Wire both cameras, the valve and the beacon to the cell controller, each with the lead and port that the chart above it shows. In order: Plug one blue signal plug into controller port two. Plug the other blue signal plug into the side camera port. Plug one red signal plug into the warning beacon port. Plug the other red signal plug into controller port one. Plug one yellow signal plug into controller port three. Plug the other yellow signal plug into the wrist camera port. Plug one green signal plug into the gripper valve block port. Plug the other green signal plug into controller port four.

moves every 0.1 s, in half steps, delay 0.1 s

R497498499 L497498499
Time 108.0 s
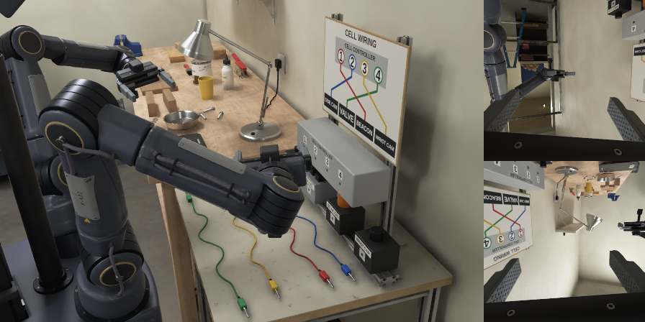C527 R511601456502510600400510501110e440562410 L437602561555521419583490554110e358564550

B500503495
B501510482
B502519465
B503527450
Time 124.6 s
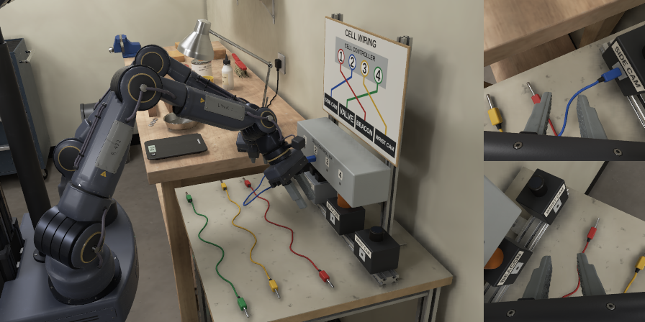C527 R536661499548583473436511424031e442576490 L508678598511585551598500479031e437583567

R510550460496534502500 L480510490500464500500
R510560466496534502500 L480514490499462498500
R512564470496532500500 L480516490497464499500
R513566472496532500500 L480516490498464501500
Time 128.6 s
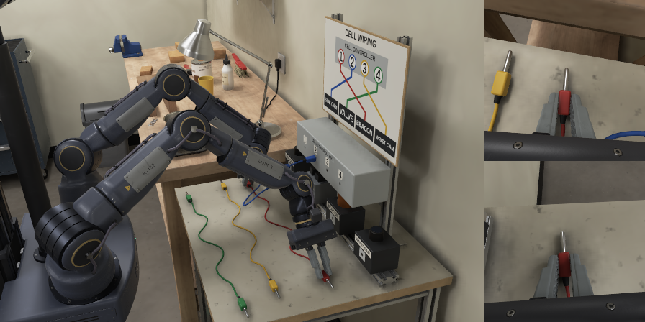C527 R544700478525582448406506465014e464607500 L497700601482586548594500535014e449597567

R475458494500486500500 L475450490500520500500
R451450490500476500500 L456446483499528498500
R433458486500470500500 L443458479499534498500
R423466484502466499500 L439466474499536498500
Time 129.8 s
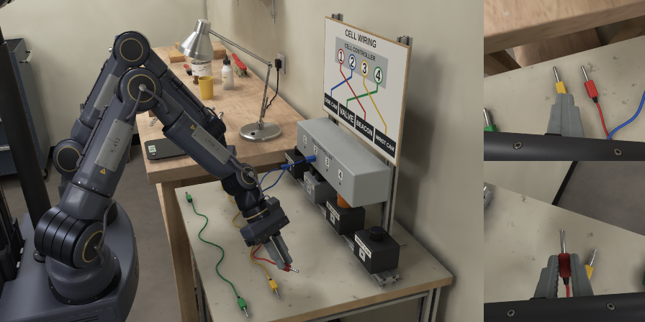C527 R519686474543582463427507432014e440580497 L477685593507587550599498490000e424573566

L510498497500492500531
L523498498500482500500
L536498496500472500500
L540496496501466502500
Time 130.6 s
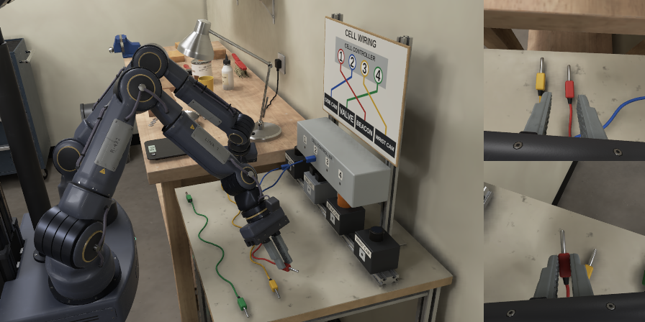C527 R519686474543582463427507432014e440580497 L490684592488586549597500524031e436581563

L510498497500490500500
L502498499
hold
hold
L495516509
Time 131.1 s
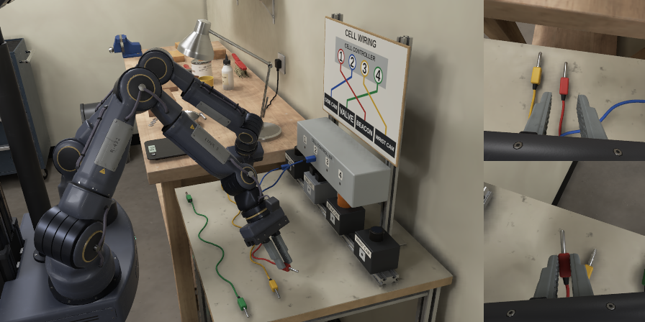C527 R519686474543582463427507432014e440580497 L492684592484586548595500531031e440584563

L493536519
L491554527
L489560528
L491554522
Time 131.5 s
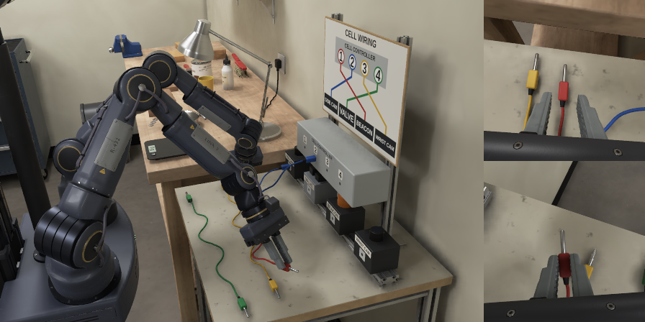C527 R519686474543582463427507432014e440580497 L491691595485586548595500531031e442587564

L494538514
L496518506
hold
hold
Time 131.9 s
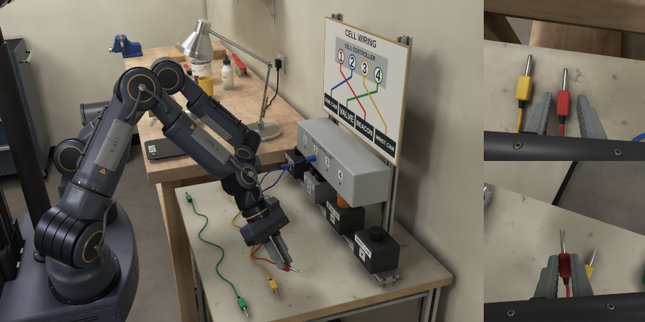C527 R519686474543582463427507432014e440580497 L490700599484586548595500531031e446592565

L497496499500500500469
hold
L499498498
hold
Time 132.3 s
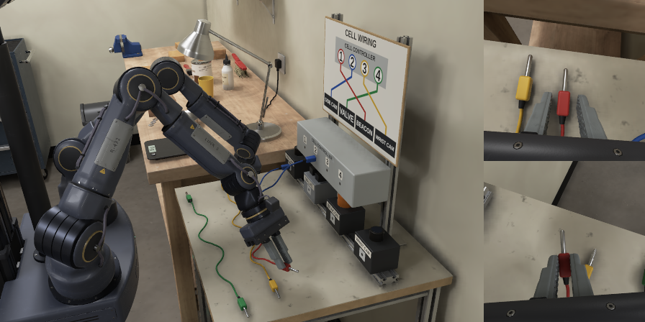C527 R519686474543582463427507432014e440580497 L490700599484586548595500531016e445592565

hold
hold
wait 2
R492484497500496500500 L487474495502510499500
R484468494500490500500 L476452492501520497500e460452504
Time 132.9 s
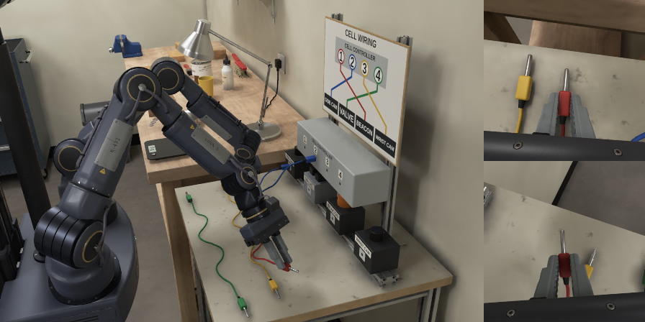C527 R519686474543582463427507432014e440580497 L490700599485586548595500530014e445592565

R468464493500484500500 L461446483499528498500
R455472495500478500500 L452456479497532499500
R450484497502474499500 L450462475499536498500
R447494497502474499500 L450464475499538498500
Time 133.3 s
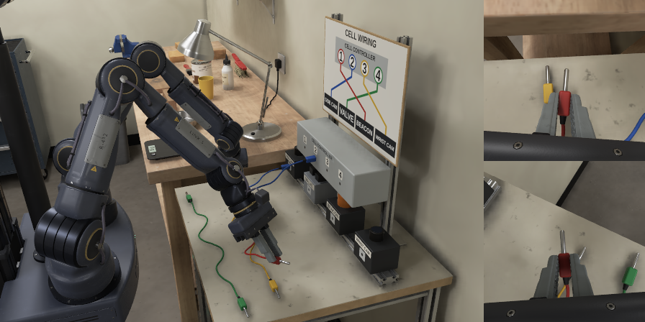C527 R512679473548582469437508422014e433573492 L482690595497587550600499508014e435580565

R451500499500472500500 L449466473500538500500
R461500506500472500500 L452468474500536500500
R478498515502474499500 L463466473499536498500
R494494525502474499500 L478460473499536498500
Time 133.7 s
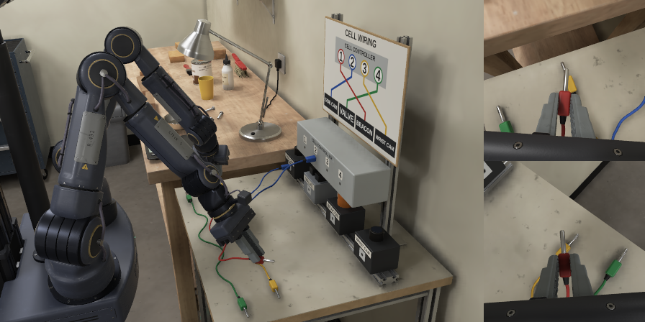C527 R503679474554582482457509410014e424569489 L471681589514587548597497476014e416568566

R516490534500474500500 L504452471499536498500
R533488542500472500500 L526446470499538498500
R546486549502472499500 L540442468499538498500
R552486553502472499500 L546438467499538498500
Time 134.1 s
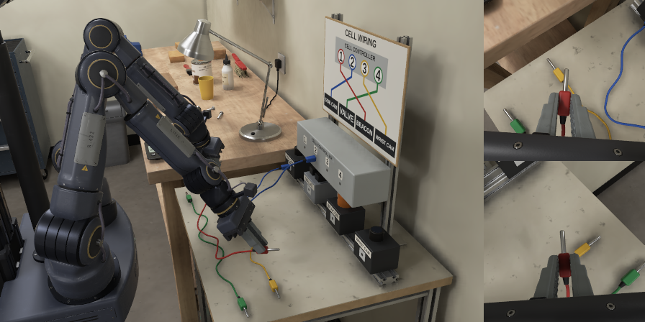C527 R508678482557582492473509404014e426567485 L474672584526587542589496454014e407564568

R553490550502472499500 L549438468499536498500
R557496548502472499500 L551438467499538498500
R557504544502472499500 L551442467499538498500
R558512541502472499500 L553446468499538498500
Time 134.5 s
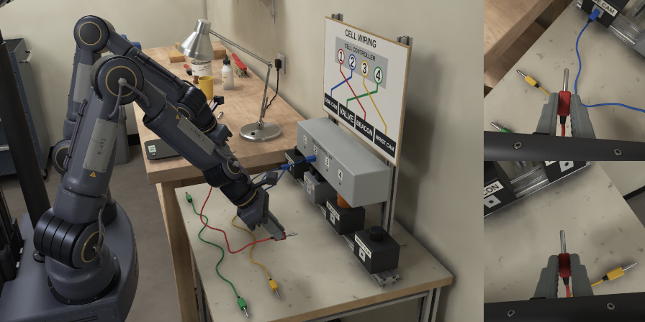C527 R520676493557582504493509401014e436568478 L484659577537587533572495431014e400563570

R560520538502472499500 L558456468499538498500
R560524538502472499500 L563468470499538498500
R555526540502474499500 L567478472499538498500
R548526544502478499500 L569484473499538498500
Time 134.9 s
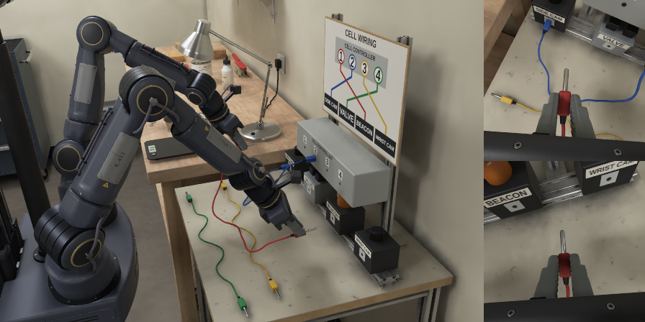C527 R533681501556582516514510401014e451573470 L498651570545587521551494414014e402564572

R535524550502482499500 L575494477498534496500
R522518556502486499500 L582504485500530496500
R510512557 L581514497501520497500
R499510554500496500500 L572520507500510500500
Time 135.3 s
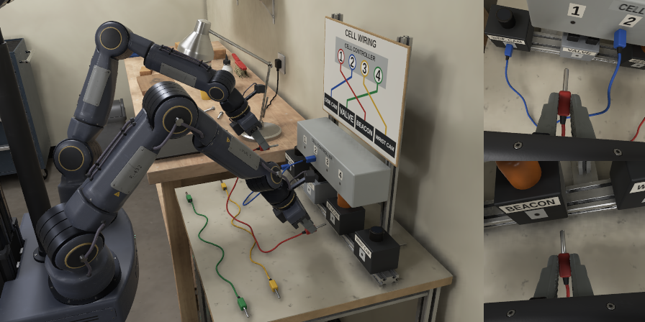C527 R540686512553581523525511404014e462581468 L515651566550586509529493404014e412568574

R495506545 L559522512
R496504533 L545518511499502498500
R495500518 L525510506
hold
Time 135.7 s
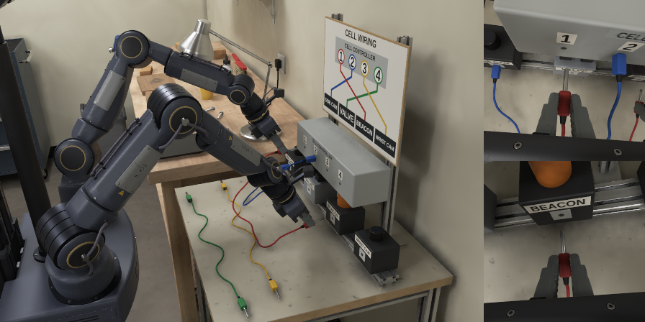C527 R540687521553581524527511404014e463584474 L527655569550586507526493404014e424575575

R497498499
hold
hold
R515498499e519514484 L512498507
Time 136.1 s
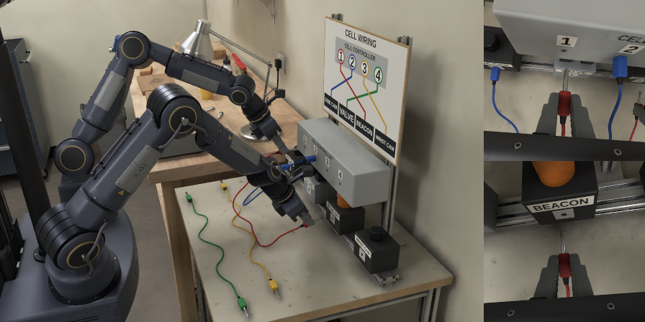C527 R540687521553581524526511404014e463584475 L527656569550586507526493404014e425576575

R530498499500498500500 L525498515500502500500
R534500501 L529500515
R527498505 L524500508
R523496507 L523498507
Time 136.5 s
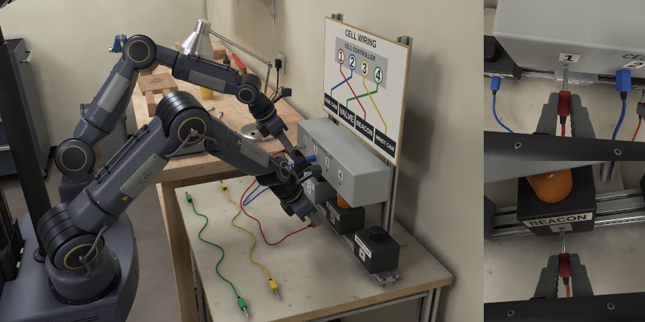C527 R546687522553582524527511404014e467588471 L532656571550586506525493403014e428579577

R526498508 L525496506
R538498510 L532498507
R549494514 L535498508
R553492512 L535498508
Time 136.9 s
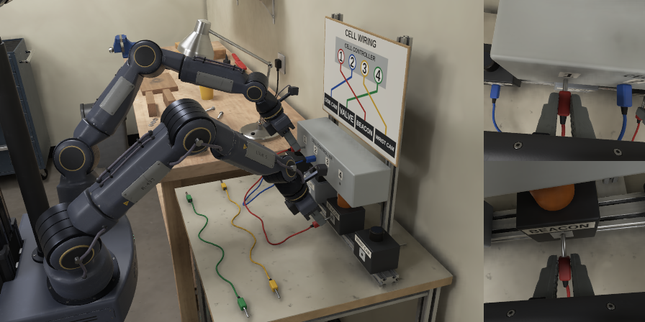C527 R549688523550583523527510404014e471592469 L537656573549587506525493404014e433583576

R547488511 L535498508
R525498506502500495500 L528498507
hold
hold
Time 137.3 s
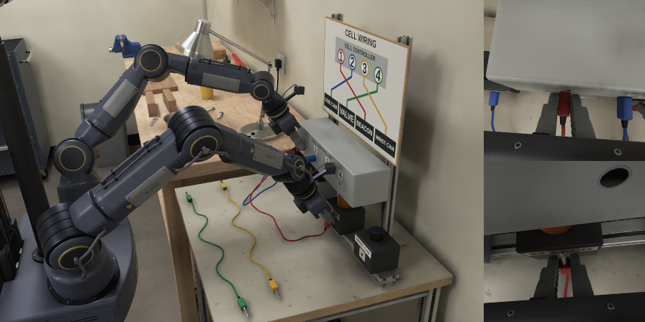C527 R554688524552582524527511404014e474596469 L540656574548587506525493404014e436586576

hold
hold
R504494500 L504498500
R495494498 L494498496
R494494496
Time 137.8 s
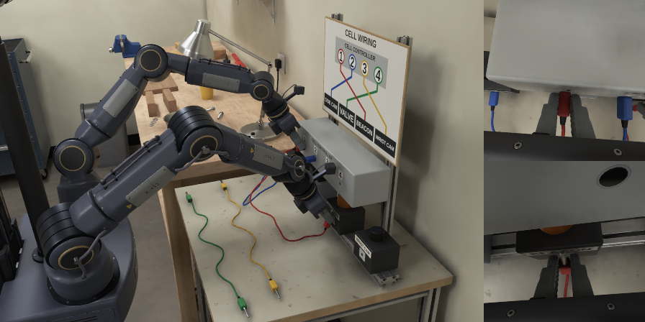C527 R554688524552582524527511404014e474595469 L540656574549587506525493404014e436586576

L494496496
R495496498 L494496496
hold
hold
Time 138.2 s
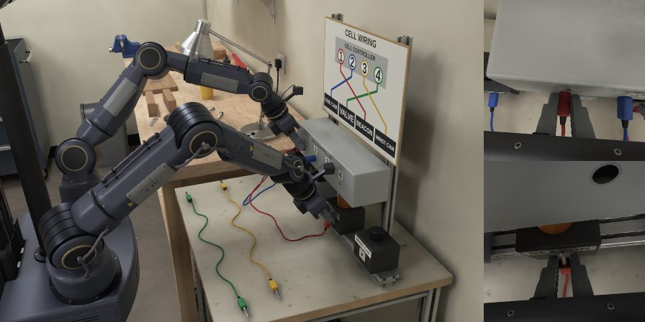C527 R554687524553581524528511404014e472594470 L540656574550586506525493404014e434584576

hold
R496498500
R494498501
hold
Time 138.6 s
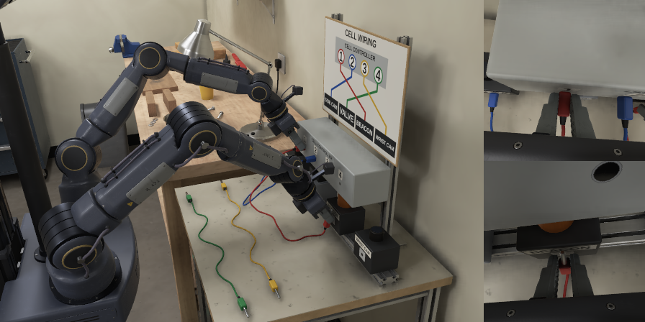C527 R554687524553581524528511404014e472593470 L540656574550586506525493404014e434584576

hold
R497498499
hold
R500498500
R504498500
R510498502
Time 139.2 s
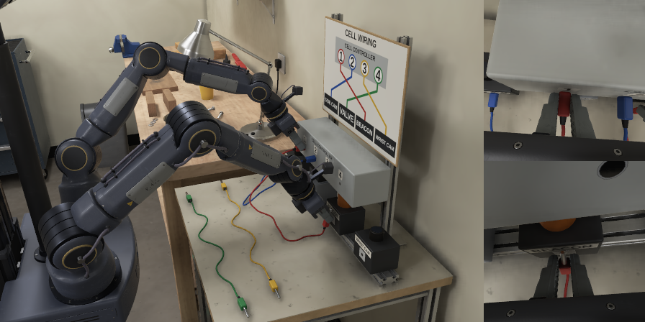C527 R553687524553581524528511404014e472593470 L540656574551586506525492404014e434584576

R512498503
R515498504
hold
hold
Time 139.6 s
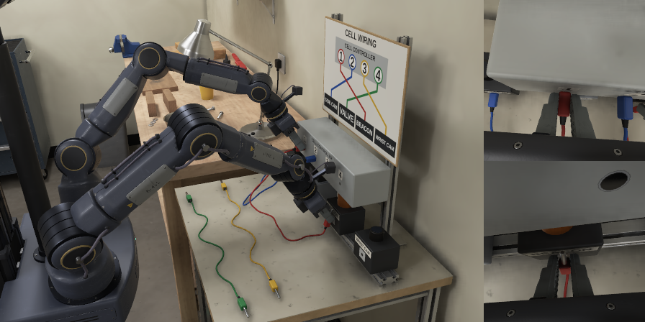C527 R554687524552582524527511404014e473595469 L540656574551586507525493404014e434584576

L506496499
L517496503
L520496504
hold
